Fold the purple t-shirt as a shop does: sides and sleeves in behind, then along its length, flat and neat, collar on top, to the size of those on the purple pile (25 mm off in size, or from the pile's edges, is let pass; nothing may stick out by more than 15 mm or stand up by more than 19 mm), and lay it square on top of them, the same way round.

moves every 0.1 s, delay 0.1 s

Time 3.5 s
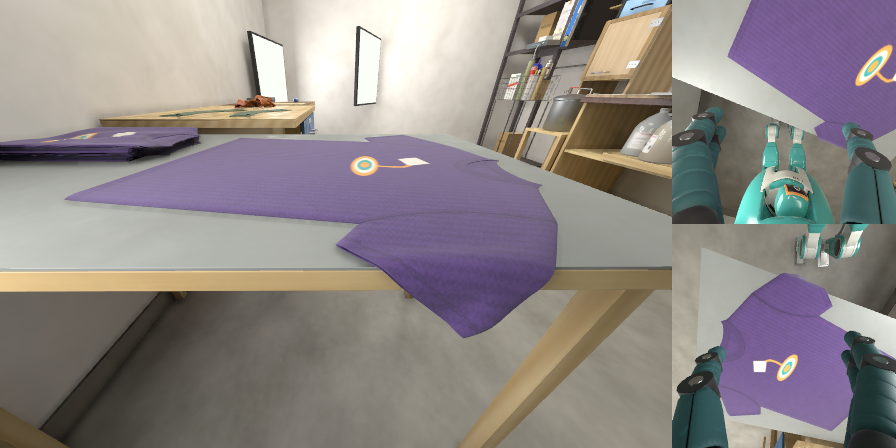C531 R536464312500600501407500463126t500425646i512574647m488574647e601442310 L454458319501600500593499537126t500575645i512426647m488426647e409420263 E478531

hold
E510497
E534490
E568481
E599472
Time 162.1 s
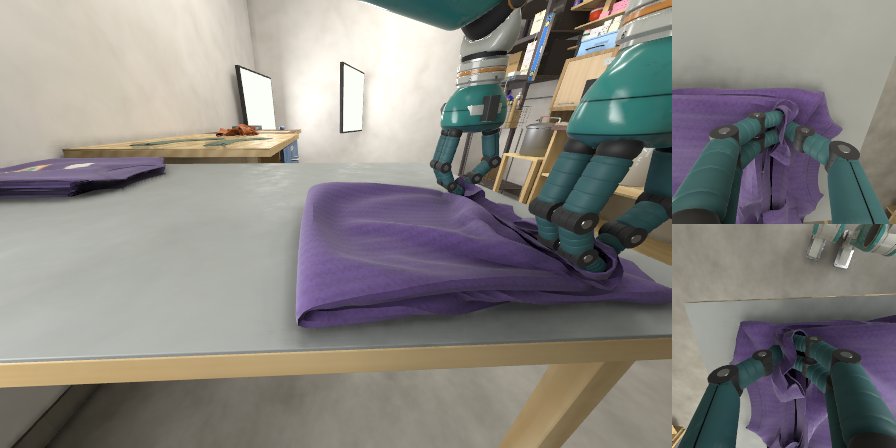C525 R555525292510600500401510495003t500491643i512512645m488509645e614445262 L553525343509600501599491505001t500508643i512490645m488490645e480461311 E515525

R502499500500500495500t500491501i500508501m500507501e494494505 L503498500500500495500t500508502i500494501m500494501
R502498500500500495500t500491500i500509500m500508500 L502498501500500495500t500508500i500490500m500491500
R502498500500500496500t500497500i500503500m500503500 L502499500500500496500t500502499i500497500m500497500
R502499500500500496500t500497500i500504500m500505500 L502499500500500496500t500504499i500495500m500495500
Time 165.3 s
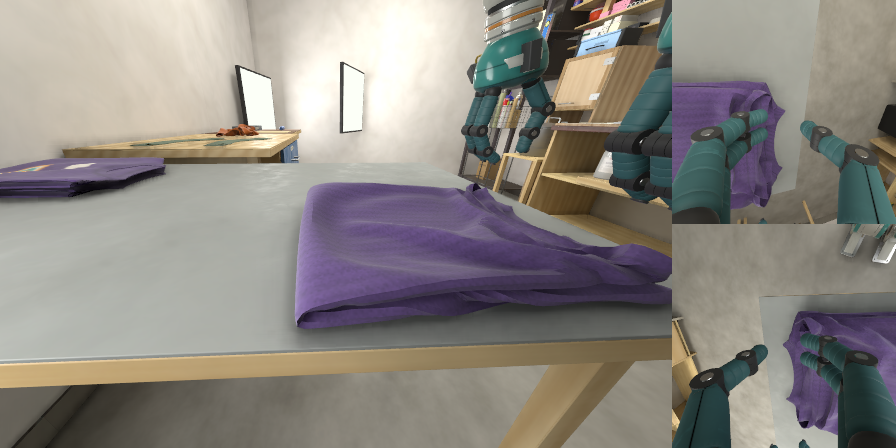C525 R567507292527596501404527495036t500473646i512526646m488526646e615433256 L565506344526597502596474505036t500527645i512474647m488474647e482453309 E515525

R475475500500500505500 L475475500499500506500
R475477499500500506500 L474477499500500506500
R475478499500500506500 L475479499500500507500
R474480499499500506500e490488504 L475480499499500507500
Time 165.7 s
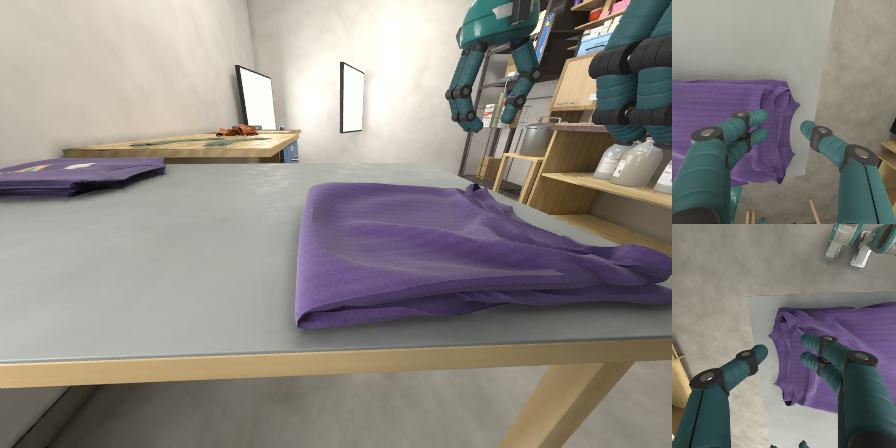C525 R558497292520598501402520495036t500473646i512526646m488526646e612430257 L556497343519598502598481505036t500527645i512474647m488474647e477447311 E515525

R474481499499500507500 L474481499499500507500
R474483499500501507500 L473482499500500507500
R473484499500501507500 L473484499500500507500
R474486499499500507500 L475486499499500507500
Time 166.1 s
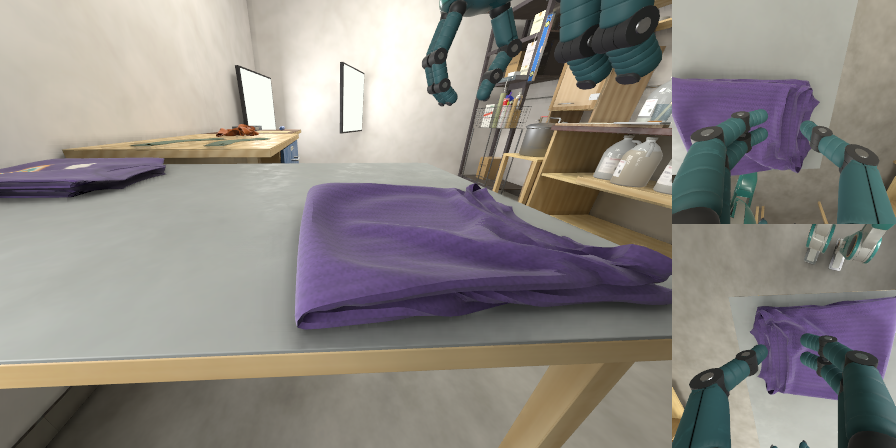C525 R545488291509600501401509496036t500473646i512526646m488526646e607425260 L543488343508600502600492505036t500527645i512474647m488474647e470440312 E515525

R477489499499500506500 L478488499499500506500
R484493499500500505500 L484493499499500505500
R490496500 L490496500500500503500
R496498500 L496498500
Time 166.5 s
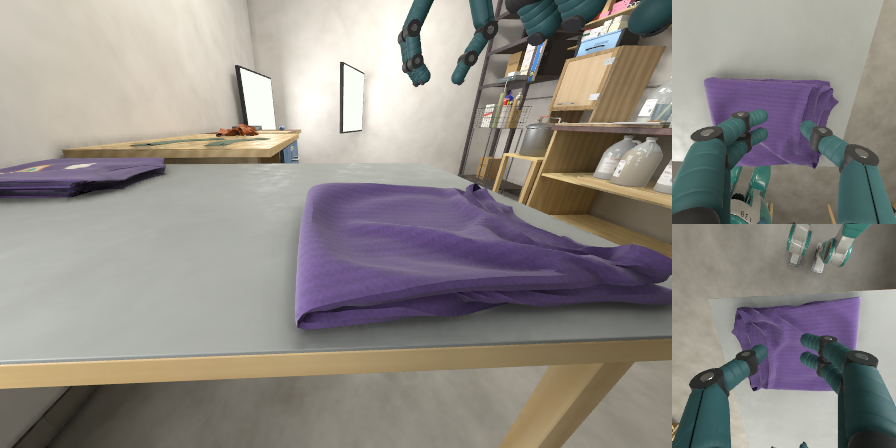C525 R537484291502600500400502496036t500473646i512526646m488526646e604424261 L534484342501600501600499505036t500527645i512474647m488474647e467438312 E515525

R499499500500500501500 L498499500500500501500
R500500500
hold
hold
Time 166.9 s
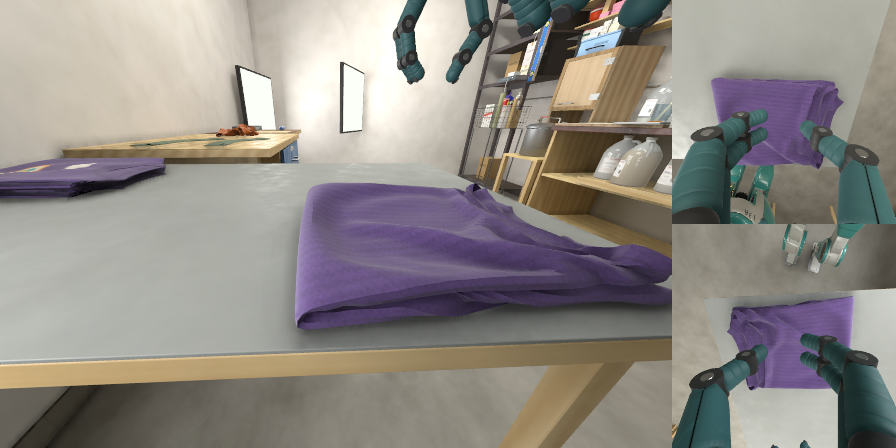C525 R536484291500600500400500496036t500473646i512526646m488526646e604424262 L533484342499600501600501505036t500527645i512474647m488474647e466437312 E515525

hold
R499501500500502500500
R499501500500505500500 L499501500
R498501500500506500500e497495499 L498502500
R497501499500508500500 L497502500
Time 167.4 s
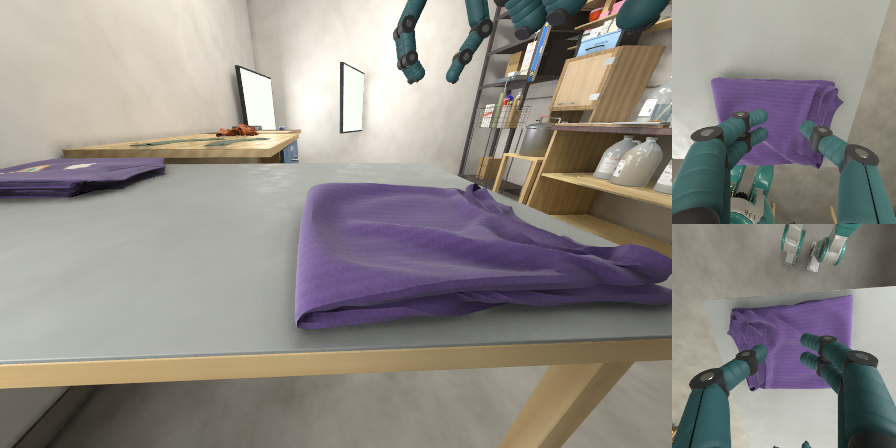C525 R535484291500600500400500500036t500473646i512526646m488526646e604424262 L533484342499600501600501505036t500527645i512474647m488474647e466438313 E515525

R496502499501511500500 L496502499499500499500
R496503500501514500500 L496503499
R495503500501516501500 L495503499
R494503500501517501500 L494503499499500500500
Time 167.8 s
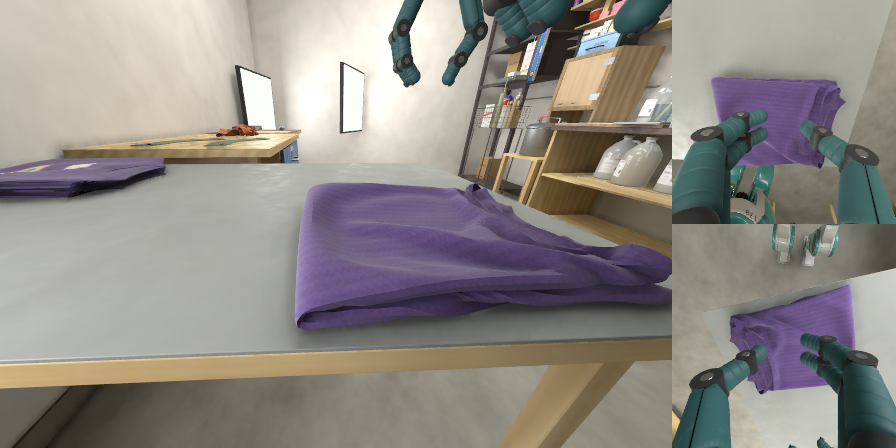C525 R534485291500600501401500514036t500473646i512526646m488526646e603423262 L532485342500600500600500505036t500527645i512474647m488474647e464438313 E515525

R493504499501518500500 L494504499
R493505499501518500500 L493505499499501500500
R492505499501518501500e492493501 L492505499499501499500
R491505499502519501500 L492505499498500499500
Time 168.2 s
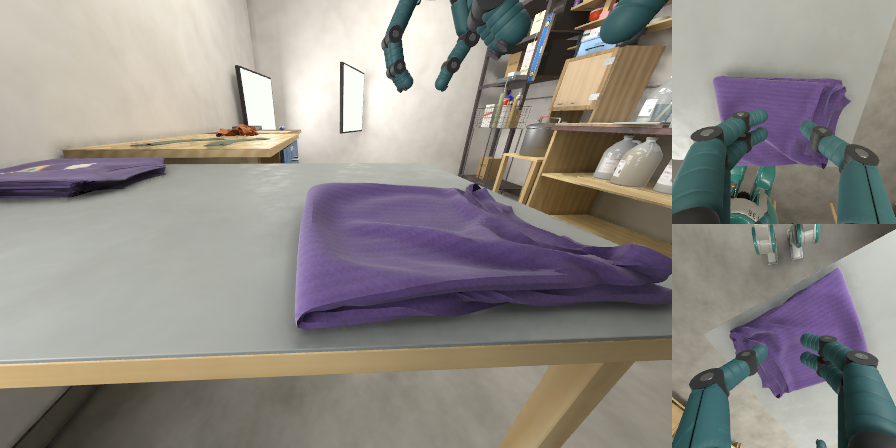C525 R531487291500600503410499543036t500473646i512526646m488526646e600421263 L528487342500600499600500504036t500527645i512474647m488474647e459439315 E515525

R491505499502519500500 L491505499
R490506499502519500500 L491506499499501500500
R490506499502518500500 L490506499499501499500
R490506499502518500500 L490506498498500499500
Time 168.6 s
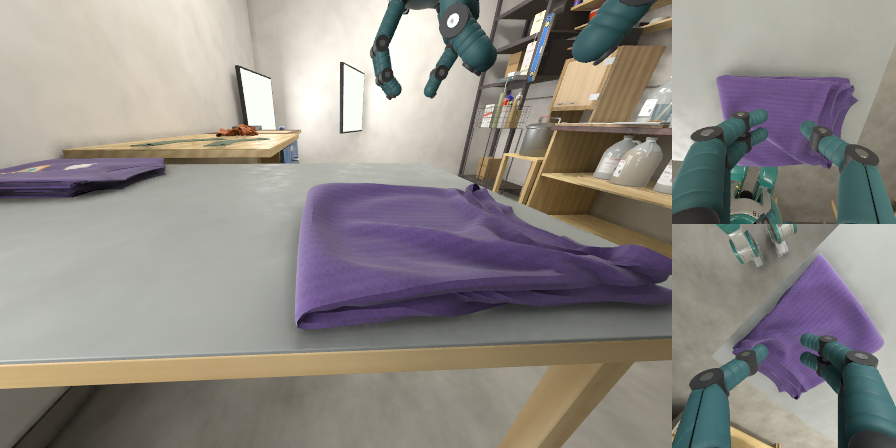C525 R527489290500600506425497566036t500473646i512526646m488526646e595418264 L525489341501600497600499504036t500527645i512474647m488474647e454440316 E515525

R490506499502519500500t500496500i500504500m500504500 L490506499t500504500i500496500m500496500
R490506499502519499500t500495500i500505500m500505500 L491506499498501500500t500505500i500495500m500495500
R490506499501518499500e484492504 L491506499
R489506499501518500500e483491503 L490506499499500499500e489500501
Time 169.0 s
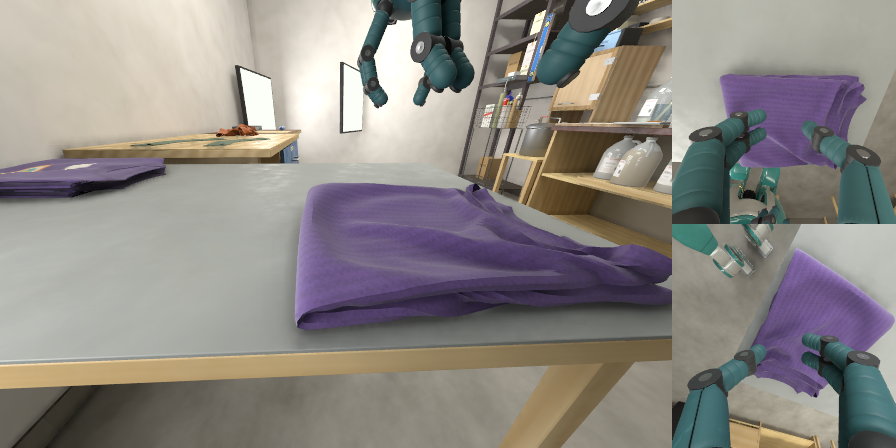C525 R522492290503600508446495584043t500470646i512529646m488529647e589416266 L521492340502600494600498503043t500530645i512471647m488471647e450442317 E515525

R489506499502519500500 L490506499499500499500
R489506499502519499500 L490506498498500499500
R490506499502519499500 L491506498
R490505499501519499500 L490506499499501500500
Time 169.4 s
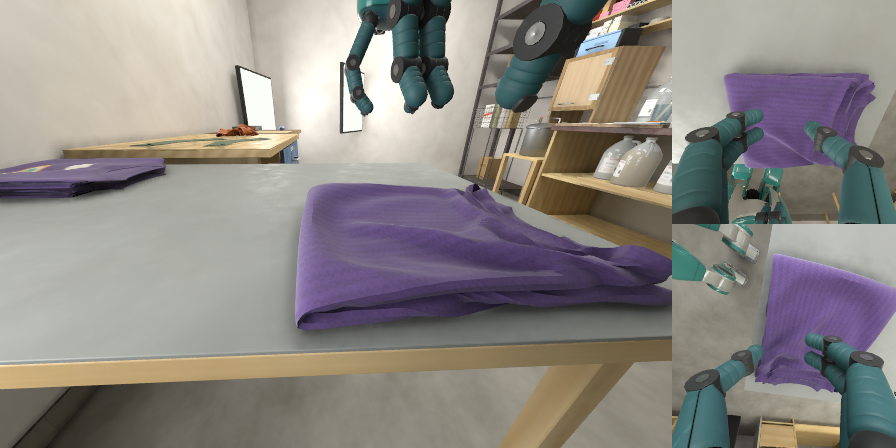C525 R518495289506599509471493596046t500468646i512531646m488531647e582413268 L516495340503600492600497503045t500532645i512469647m488469647e445443318 E515525

R490506499501518499500 L490506499499501499500
R490506499501518499500e485503508 L491506499498500499500
R489506500502519499500e485506509 L491506499
R490506500501519498500 L490506499498501500500
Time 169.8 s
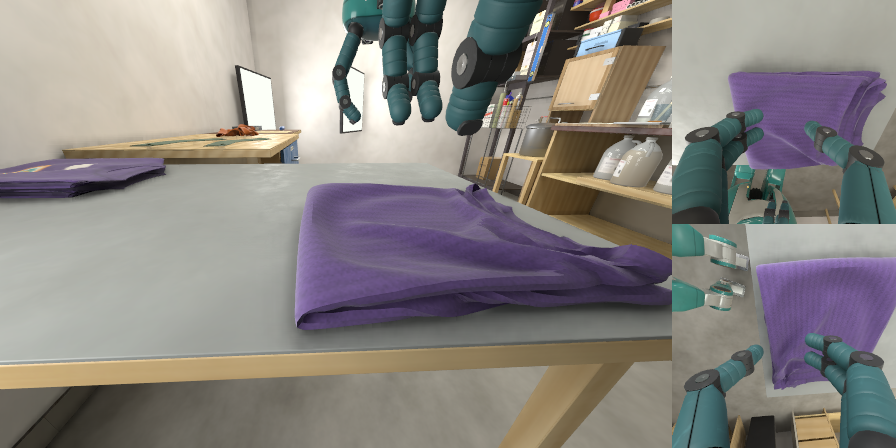C525 R514497289510599508495492600046t500468646i512531646m488531647e577413270 L513497339504599491600496503045t500532645i512469647m488469647e441444318 E515525

R490506499501518498500 L490506498
R489506499501518498500 L490505498499500499500
R489506499501519499500 L490506499499500499500
R490506499501519499500 L491506499498500499500
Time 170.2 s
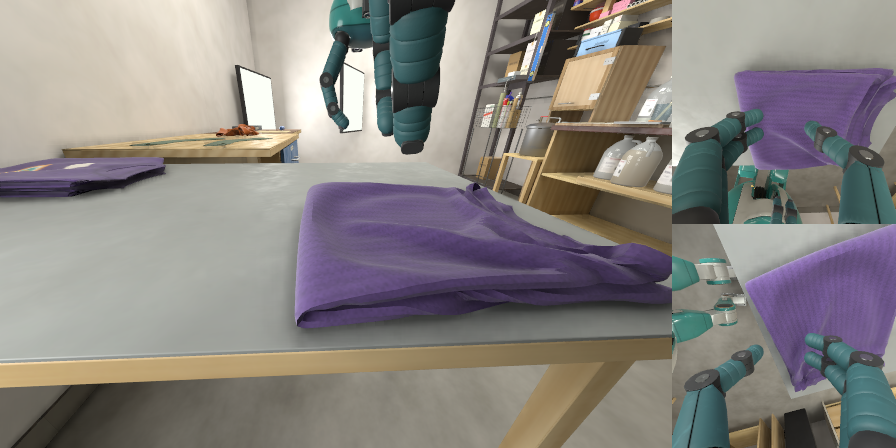C525 R510499289515599507522490597046t500468646i512531646m488531647e569413273 L509499338504599489600496502045t500532645i512469647m488469647e437445318 E515525

R490506500501518498500e484504506 L491506499
R489506500500518498500e486509509 L491506498498501500500
R489506499500519498500e486507507 L490506499
R490507499500519498500 L490507499499500499500
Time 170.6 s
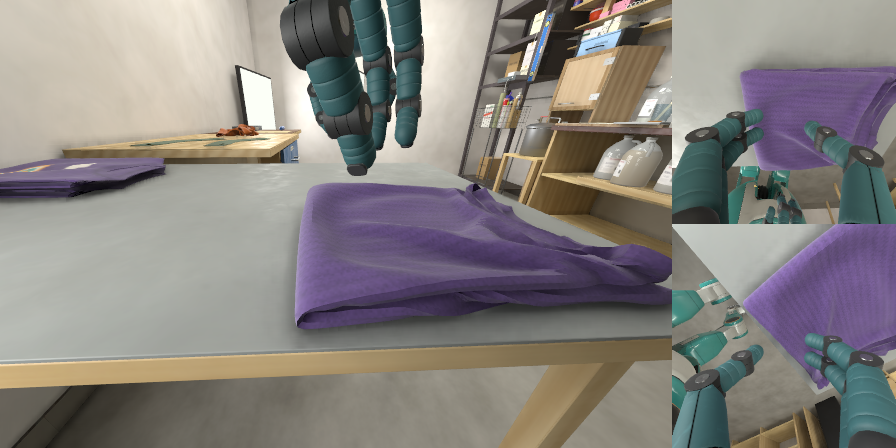C525 R505502288519598502551489585046t500468646i512531646m488531647e560416276 L504502338505599486600495501045t500532645i512469647m488469647e432447318 E515525

R490506500501518498500 L490506499499500499500
R490506500500518498500 L490506499498501499500
R490506499500519498500 L491506498
R490506499500519499500 L491506498499500500500
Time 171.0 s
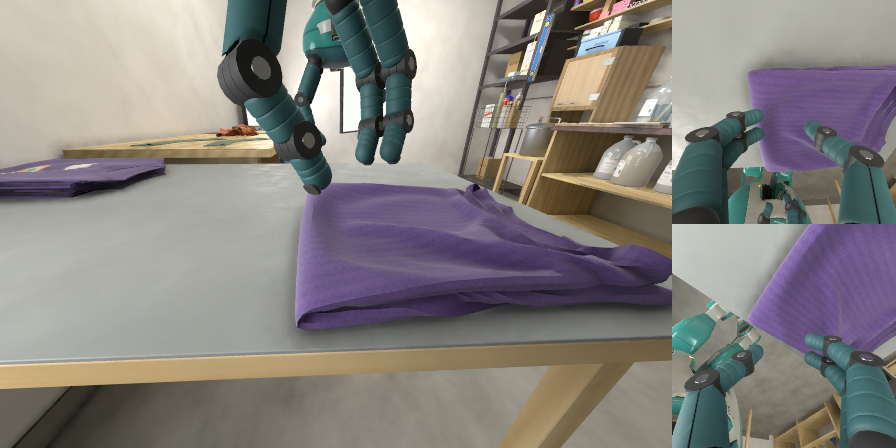C525 R501505288521598498570487570046t500468646i512531646m488531647e555417277 L501505337506599484600494501045t500532645i512469647m488469647e428449318 E515525

R490506500500518499500 L491505499499500500500
R491506500499518498500 L491506499498500499500
R492505500499519498500 L492506499
R492504500500519499500e490501500 L492505499499500500500
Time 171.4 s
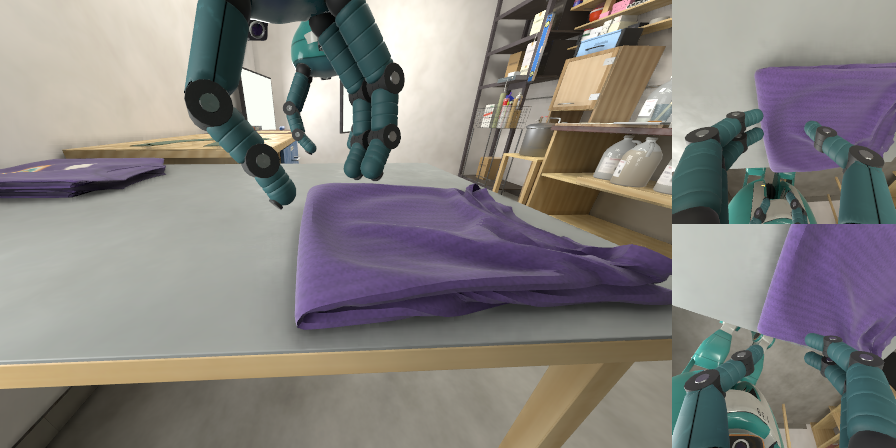C525 R497507288522597491586485549046t500468646i512531646m488531647e549419278 L497507337507598482600493501045t500532645i512469647m488469647e424450317 E515525

R493504500500518499500e492500499 L493504499499501500500
R494504500500517499500e494501500 L494503499
R495503500499516499500e496503501 L495503500
R496502500499514500500e497501500 L496502500499500500500
